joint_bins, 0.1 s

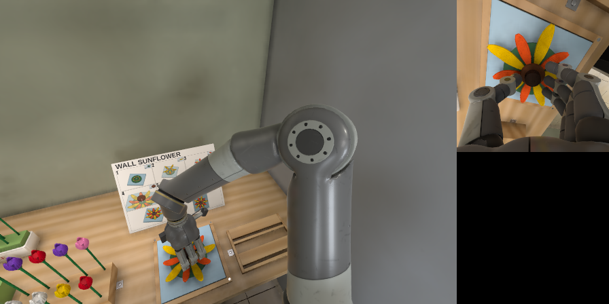R joints 17 27 63 126 -47 57 -158, 376 250 66, -5 -3 -100, -87 -49 6, 43, tips 0 -34 176, 30 32 178, 0 32 178, -30 32 178. Torso joints 687. Base. Camera 27 146 752, 80 -10 -60, -13 -99 0

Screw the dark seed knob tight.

128 128 128 128 128 128 128 73 128 128 128 128 128 128 128 128 128 128 128 128 128 128 128 128
